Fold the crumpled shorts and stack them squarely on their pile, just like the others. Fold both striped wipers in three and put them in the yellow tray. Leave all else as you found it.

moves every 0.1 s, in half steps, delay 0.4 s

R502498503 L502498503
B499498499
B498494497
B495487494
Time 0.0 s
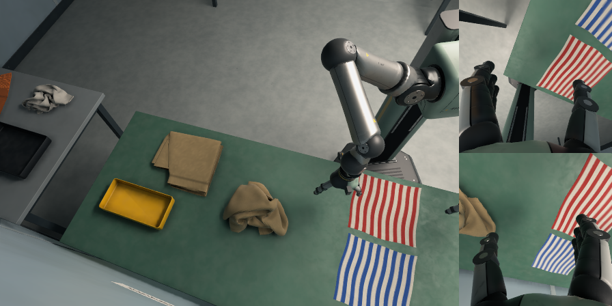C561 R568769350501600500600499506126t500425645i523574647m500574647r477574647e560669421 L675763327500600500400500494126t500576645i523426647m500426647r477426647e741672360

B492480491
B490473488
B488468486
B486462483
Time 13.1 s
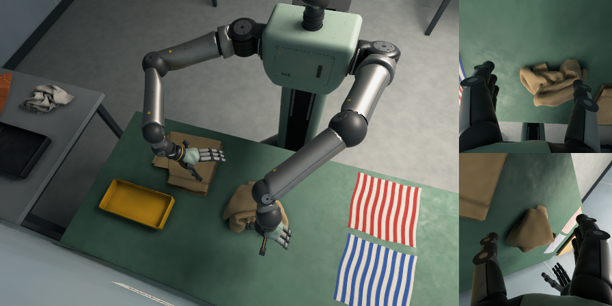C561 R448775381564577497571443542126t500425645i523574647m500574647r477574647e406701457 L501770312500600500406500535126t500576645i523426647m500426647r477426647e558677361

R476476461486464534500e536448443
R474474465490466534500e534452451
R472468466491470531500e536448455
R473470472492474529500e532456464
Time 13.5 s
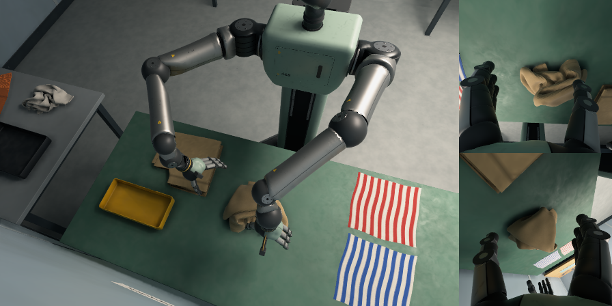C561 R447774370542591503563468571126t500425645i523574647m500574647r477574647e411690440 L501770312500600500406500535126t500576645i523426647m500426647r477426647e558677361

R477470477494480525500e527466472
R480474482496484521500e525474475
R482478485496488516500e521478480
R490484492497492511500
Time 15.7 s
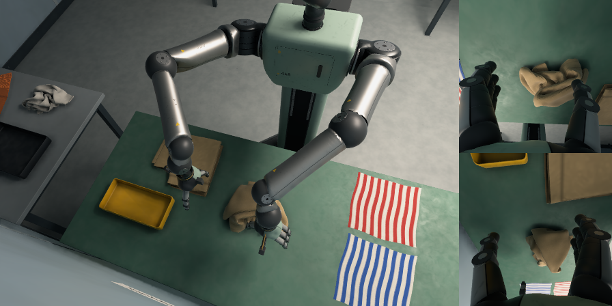C561 R435764354500600500535500594125t500428645i523570647m500570647r477570647e423671426 L501772313500600500407500536125t500572645i523430647m500430647r477430647e558677361

R520522479t500506499i500489499m500489499r500489499 L503534517500508500500t500494500i500511500m500511500r500511500
R520522479t500506500i500489500m500489500r500489500 L502532518500506500500t500494500i500511500m500511500r500511500
R520522479t500507499i500490500m500490500r500490500 L502534518500506500500t500493500i500511500m500511500r500511500
R520522479499498503500t500508499i500489500m500489500r500489500 L502532515500508500500t500492499i500511500m500511500r500511500
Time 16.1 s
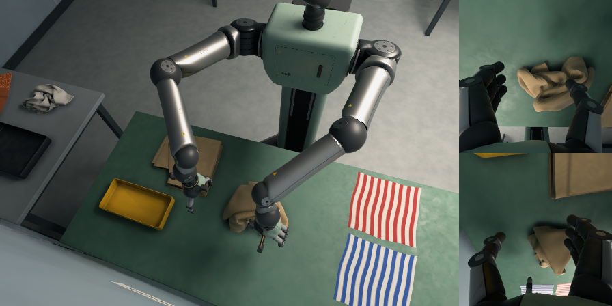C561 R439769349500600500535500594101t500439646i523557647m500557647r477557647e427674420 L500779316500600500409500541100t500561646i523443647m500443647r477443647e558682360

R520522479t500510500i500495500m500495500r500495500 L502532515498508501500t500491499i500505500m500505500r500505500
R518520480t500510500i500495500m500495500r500495500 L502530515498506501500t500490500i500504500m500504500r500504500
R517516485t500510500 L504526514500504500500t500490500
R514512489t500501500 L502518511500504500500t500499500i500503500m500503500r500503500
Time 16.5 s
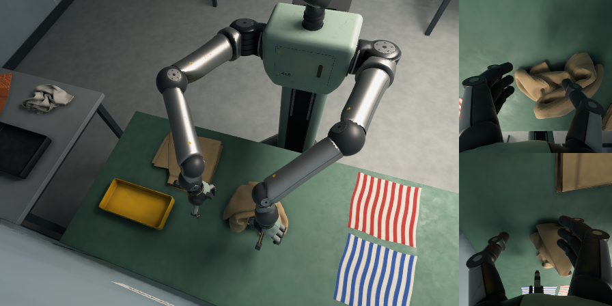C561 R442775344500600500535500594081t500446645i523544646m500544646r477544646e431678415 L500787319500600500411500545080t500554646i523456647m500456647r477456647e558686359

R509508492t500511499i500492499m500492499r500492499 L501512509t500490499i500508499m500508499r500508499
R505504497t500502500i500499500m500499500r500499500 L501506506500502500500t500499500i500501500m500501500r500501500
Rt500503500i500499500m500499500r500499500 L504502502t500496500
Ri500503501m500503501r500503501
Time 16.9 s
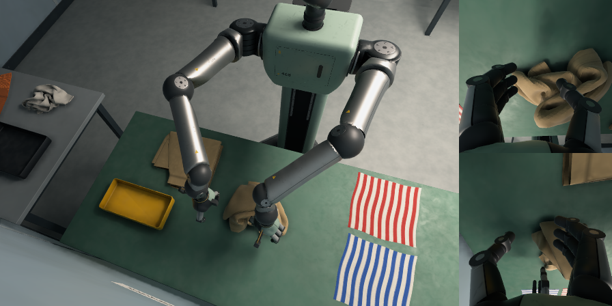C561 R446779340499600500534500594065t500456645i523539646m500539646r477539646e436681410 L500793322500600500413500549065t500544645i523461647m500461647r477461647e558689359

R504498502t500501500 L504498502i500498500m500498500r500498500
Ri500502500m500502500r500502500
hold
hold
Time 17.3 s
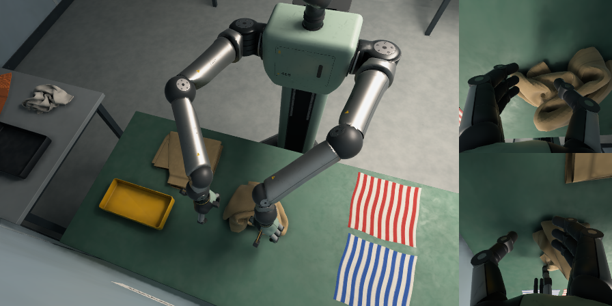C561 R446780339499600500534500594058t500460645i523536646m500536646r477536646e437682409 L500795322500600500414501551060t500541645i523464647m500464647r477464647e558690359

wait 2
L502506503t500497500i500504500m500504500r500504500
L500514504t500495500i500505500m500505500r500505500
L500524504t500499500i500501500m500501500r500501500
L500530504t500492498i500504499m500504499r500504499e490540506
L501536506t500498500i500501500m500501500r500501500e491544508
L502538508t500495500i500503500m500503500r500503500
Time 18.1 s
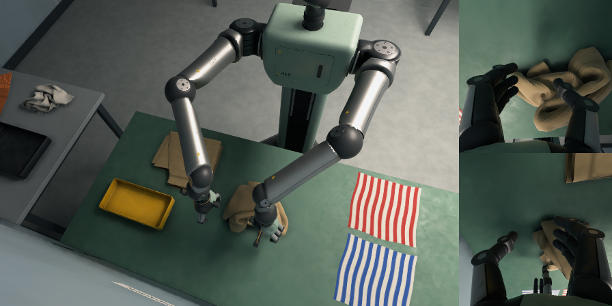C561 R446780339499600500534500594060t500460645i523538646m500538646r477538646e437682409 L500795322500600500414500550059t500540645i523463647m500463647r477463647e558690359

L502536508t500500501i500500501m500500501r500500501
L505538511
L505532509i500499500m500499500r500499500
L505528509t500501500
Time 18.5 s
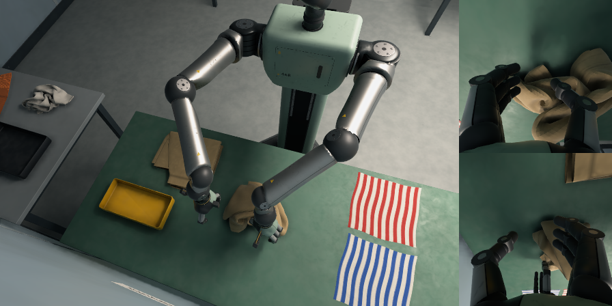C561 R446780339499600500534500594060t500460645i523538646m500538646r477538646e437682409 L499802323501600500414500550050t500534644i523467646m500467646r477467646e557697360

L505522509e495530508
L504516507e498528508
L505510504r500501500e497518507
Le497512507
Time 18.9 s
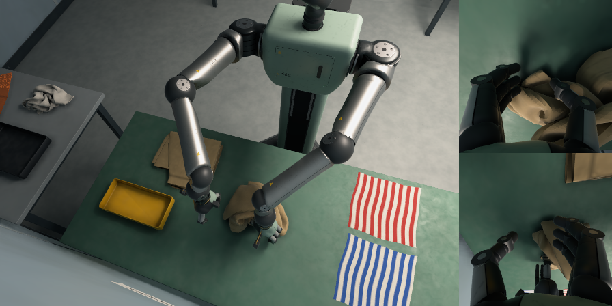C561 R446780339499600500534500594060t500460645i523538646m500538646r477538646e437682409 L499810324501600500414500551050t500534645i523467647m500467647r477467647e555702361

hold
hold
hold
L503504505t500499500i500501500m500501500r500500501
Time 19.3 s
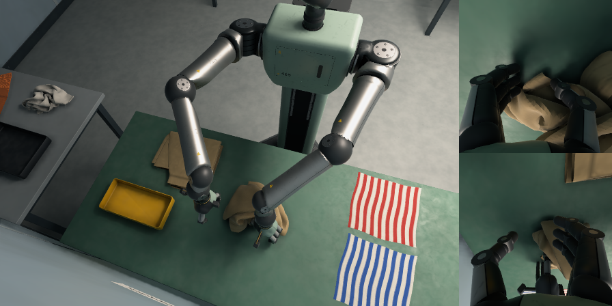C561 R447780339499600500534500594060t500460645i523538646m500538646r477538646e437682409 L500813325501600500414501551050t500535645i523467647m500467647r477467646e555706362

L503502505t500495500i500505500m500505500r500503501
Lr500504501
Lt500494500i500505500m500505500
Lt500494500i500506500m500506500r500505501
Lt500494500i500506500m500506500r500505500
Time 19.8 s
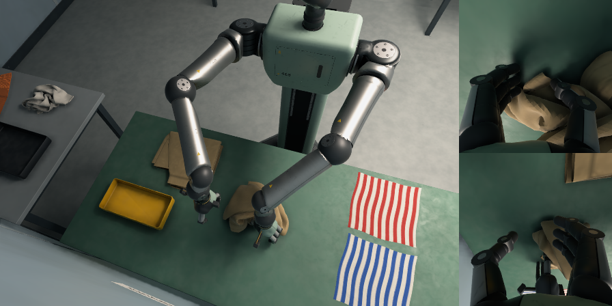C561 R446780339499600500534500594060t500460645i523538646m500538646r477538646e437682409 L500813325501600500414501551050t500535645i523467647m500467647r477467646e555706362

Lt500494500i500506500m500506500r500505500
Lt500494500i500506500m500506500r500505500
Lt500494500i500506500m500506500r500505500
Lt500494500i500506500m500506500r500505500
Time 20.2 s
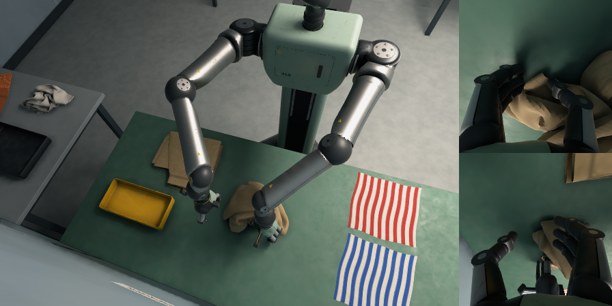C561 R447780339499600500534500594060t500460645i523538646m500538646r477538646e437682409 L500813325501600500414501551037t500529645i523474647m500474647r477469647e555706362

Lt500494500i500506500m500506500r500505500
Lt500494500i500506500m500506500r500505500
Lt500493499i500506499m500506499r500505500
Lt500493499i500506499m500506499r500505500
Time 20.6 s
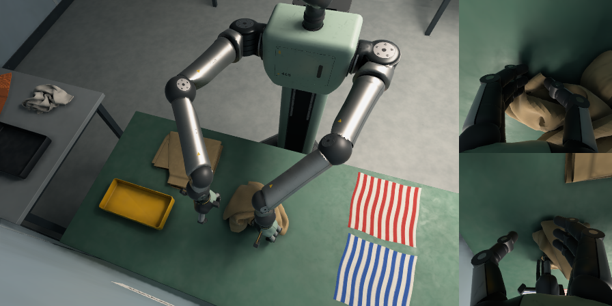C561 R446780339499600500534500594060t500460645i523538646m500538646r477538646e437682409 L500813325501600500414501551025t500523645i523481647m500480647r477472647e555706362

Lt500493499i500505500m500506500r500505500
Li500504500m500505500r500505500
Lt500494500i500504500m500505500
Li500505500m500506499r500505500
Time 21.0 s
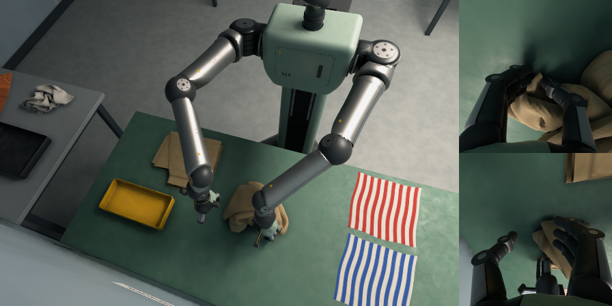C561 R446780339499600500534500594060t500460645i523538646m500538646r477538646e437682409 L500813325501600500414501551013t500517645i523487647m500487647r477474646e555706362

Lt500494499i500505500m500507499
Lt500498499i500505500m500507499r500505500
Li500505500m500508499
Lm500503498r500505500
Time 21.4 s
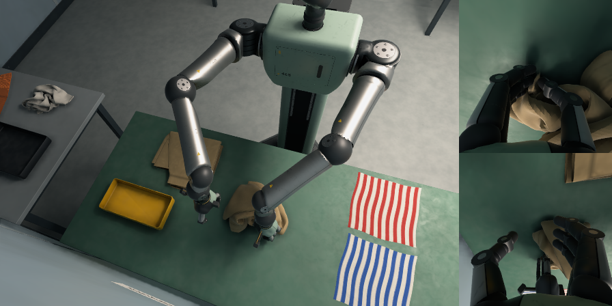C561 R447780339499600500534500594060t500460645i523538646m500538646r477538646e437682409 L500813325501600500414501551005t500513645i523493646m500490648r477477646e555706362

Lr500505500
Lt500498499r500505500
Lr500505500
Lm500502499r500505500
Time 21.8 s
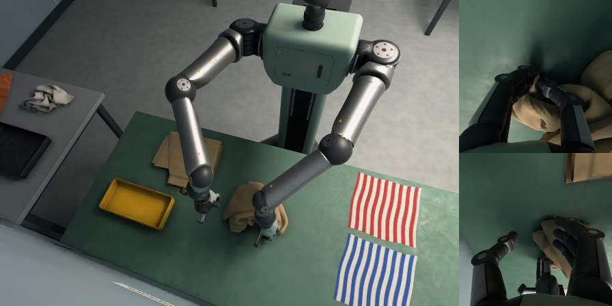C561 R447780339499600500534500594060t500460645i523538646m500538646r477538646e437682409 L500813325501600500414501551002t500513646i523498647m500493648r477480647e555706362

Lr500505500
Lr500505500
R506500499t500504500i500496500m500496500r500496500 L502502503500498504500t500493497i500504498m500505498r500503499
R516506495t500505500i500495500m500495500r500495500 L505500501501496506500t500482492i500509496m500511496r500508497
R529512490t500505500i500495500m500495500r500495500 L508496498503492505500t500474486i500514493m500516493r500512495
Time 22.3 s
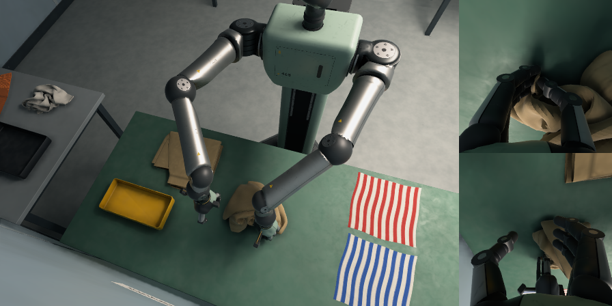C561 R447780339499600500534500594060t500460645i523538646m500538646r477538646e437682409 L500813325501600500414501551003t500513645i523499647m500492647r477484647e555706362

R536516485t500505500i500495500m500495500r500495500 L510492497504490507500t500474484i500512493m500517492r500512495
R539520483t500501500i500499500m500499500r500499500 L511488495503488510500t500476485i500508495m500519491
R539526483t500509498i500496499m500496499r500496499 L510486494503488510500
R540530485t500502500i500498500m500498500r500498500 L510486494503488510500t500481488
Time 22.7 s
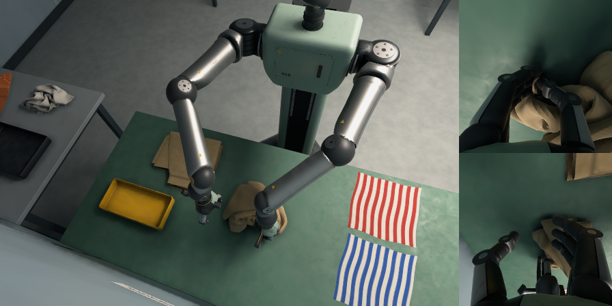C561 R448781338500600500534500594054t500463645i523535647m500535647r477535647e438683408 L500813325499600501413499549001t500509644i523504645m500491648r477489645e557705360

R538534486t500505500i500497500m500497500r500497500 L510486494503488510500m500523490r500503499
R537536487t500512497i500493499m500493499r500493499 L511486495505488509500t500484490i500500501
R534538486t500499500i500500501m500500501r500500501 L510486497506486510500
R529536490i500502501m500502501r500502501 L509486495505488509500
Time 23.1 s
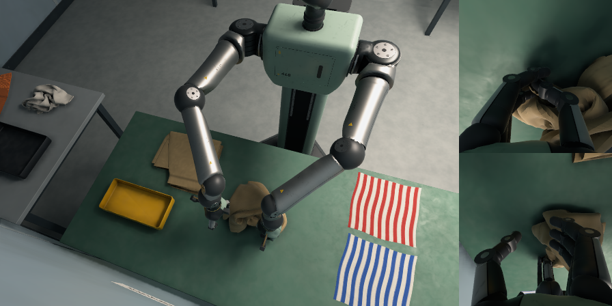C561 R456787334499600500534500594045t500468644i523531646m500531646r477531646e444686403 L501811323493600503409492541000t500502641i523514639m500487649r477496642e563705357

R525534494t500494502 L509488495504490507500m500525489
R518528496 L506488499504492507500
R513522499r500501500 L506492499503494505500i500500499
R507512500t500499500 L504494500502496503500
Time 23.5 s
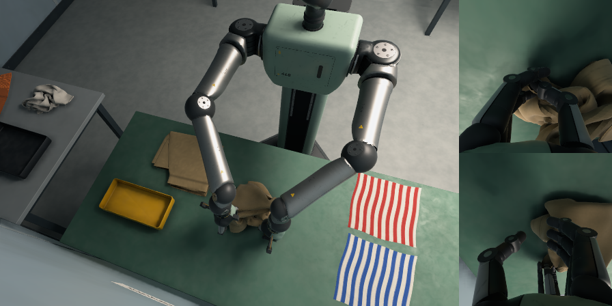C561 R464795330500600500534500594037t500473643i523528646m500528646r477528646e452692399 L503809322485599506407484532000t500500640i523513640m500486649r477497642e571704354

R502506503
hold
hold
hold
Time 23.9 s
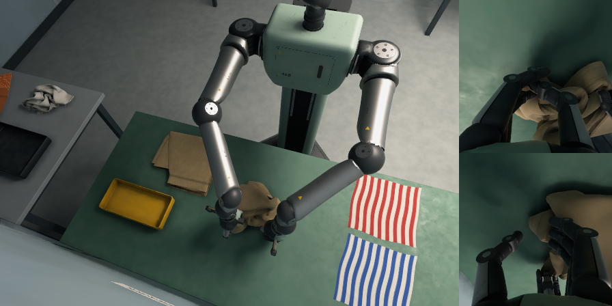C561 R467801329500600500534500594043t500469645i523530647m500530647r477530647e457697397 L504807321481598508406479526000t500500640i523514640m500486649r477498642e575704352

hold
hold
R498498504 L500500504
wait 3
R500504504
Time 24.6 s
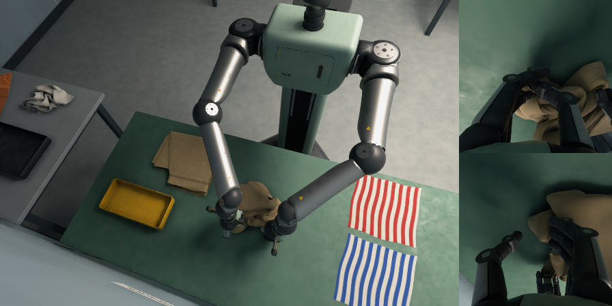C561 R467802329499600500534500594044t500468645i523530647m500530647r477530647e457698397 L504807321480598508406479526000t500500640i523514639m500486649r477498642e576704352

R500510504
R499520503
R498524501
R499528503 L501498502
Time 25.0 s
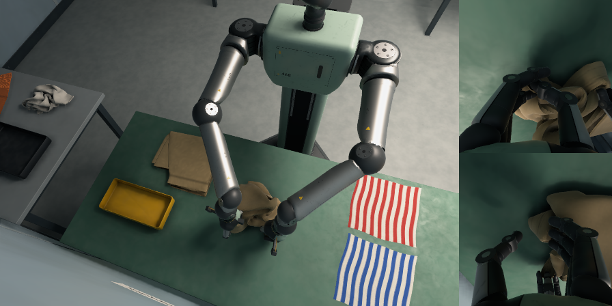C561 R467802329500600500534500594044t500468645i523530647m500530647r477530647e457698397 L504807321480598508406479526000t500500640i523514639m500486650r477498642e576704352

R500528504
R498526504
R498526504r500500499
R499520503
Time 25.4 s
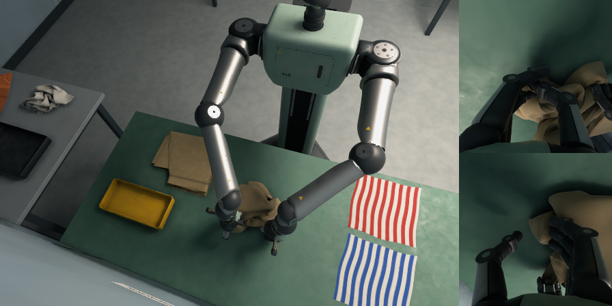C561 R466806329500600500534500594044t500468645i523530647m500530647r477530647e458701396 L504807321480598508406479526000t500500640i523514639m500486650r477498642e576704352

R500516504i500500499m500500499
R500510504
Rr500501501
hold
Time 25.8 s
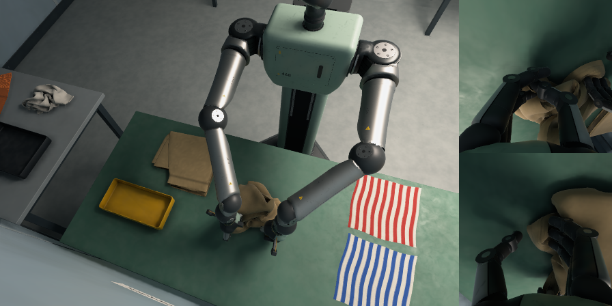C561 R466812329500600500534500594044t500468645i523530647m500530647r477529646e460705396 L504807321480598508406479526000t500500640i523514639m500486650r477498642e576704352

Rm500501501
Rt500502500i500499500m500500501r500500501
Rt500505500i500496501m500497501r500497501
Rm500496501
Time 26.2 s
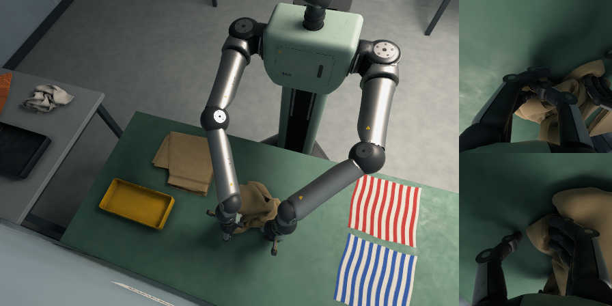C561 R466813329500600501534499594044t500468645i523530646m500530646r477529646e462707396 L504807321480598508406479526000t500500640i523514639m500486650r477498642e576704352

Rt500505500i500496501m500496501r500497501
Rt500505500i500495500m500496501r500496501
Rt500505500i500494499m500495500
Rt500505500i500494499m500495500r500496500
Rt500505500i500495500m500495500r500495500
Rt500505500i500496500m500495500r500495500
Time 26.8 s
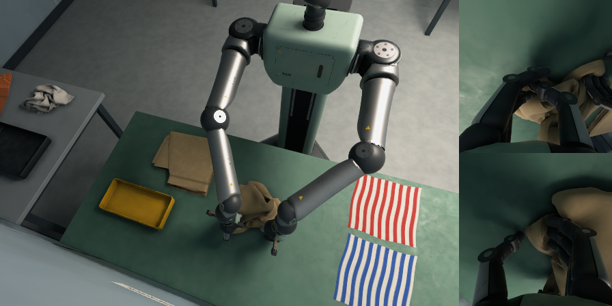C561 R466813329500600501534499594037t500473645i523527647m500527646r477527646e462707396 L504807321480598508406479526000t500500640i523514639m500486650r477498642e576704352

Rt500505500i500496500m500495500
Rt500505500i500495500m500495500r500496500
Rt500505500i500495500m500495500r500496500 L501498502
Rt500505500i500495500m500495500
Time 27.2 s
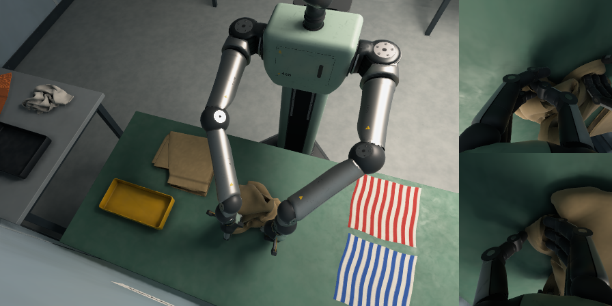C561 R466813329500600501534499594027t500478645i523521646m500523647r477524646e462707396 L504807321480598508406479526000t500500640i523514639m500486650r477498642e576704352

Rt500505500i500495500m500495500r500496501
Rt500505500i500495500m500495500
Rt500505500i500495500m500495500r500497501
Rt500505500i500494500m500495500r500496500
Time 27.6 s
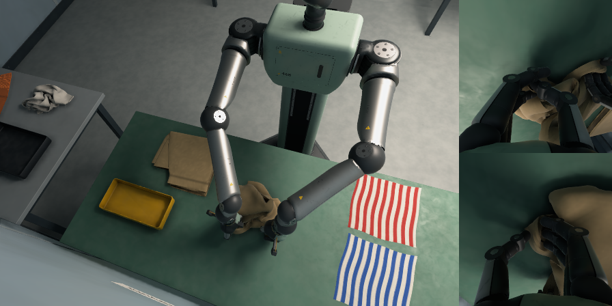C561 R466813329500600501534499594017t500483645i523516647m500518646r477520646e461707396 L504807321480598508406479526000t500500640i523514639m500486650r477498642e576704352

Rt500506500i500494500m500495500r500495500
Ri500494499m500494499
Rt500501499i500493499m500499499r500496500
Rt500501499i500493499r500495500
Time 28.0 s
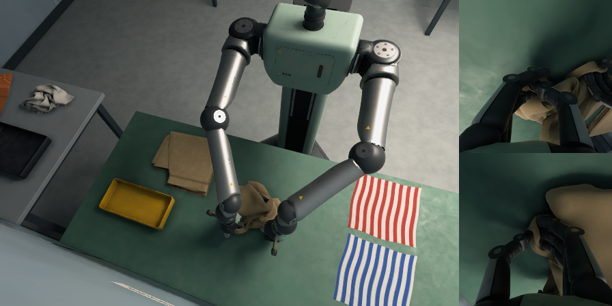C561 R466813329500600501534499594009t500488645i523512647m500514647r477516646e461707396 L504807321480598508406479526000t500500640i523514639m500486650r477498642e576704352

Ri500493499r500495500
Ri500494499r500495500
Rt500512495i500494497m500495499r500495498
Rt500522489i500489494m500490497r500490496
